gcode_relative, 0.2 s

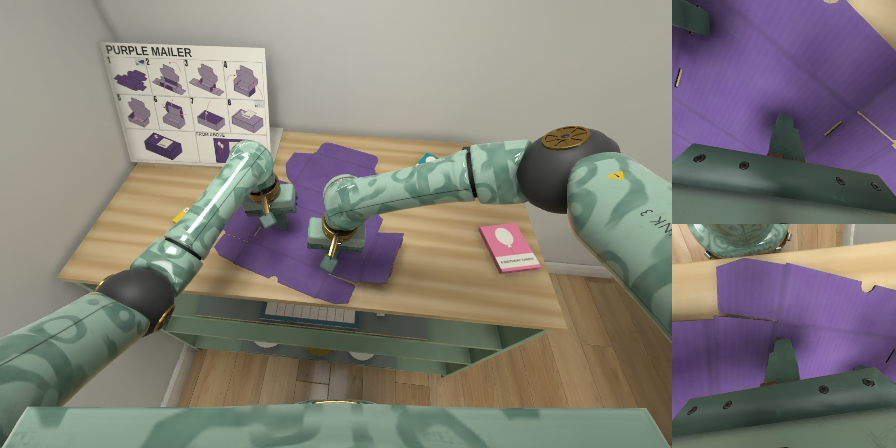R 440 16 816, 2 16 -99, -1 99 16, 0. L 528 131 816, 0 -14 -99, -1 99 -14, 0. Base. Head 0 55. Camera 124 -1 1398, 57 0 -82, 0 -100 0

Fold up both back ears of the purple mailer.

T1 G91 G1 X2.6 Y2.8 Z3.3 A0.6 B-0.1 C0.0 S10.0
T2 G91 G1 X16.1 Y15.9 Z5.0 A0.3 B-0.6 C0.1 S0.0
M100 (base) -0.2 -0.2 -0.1
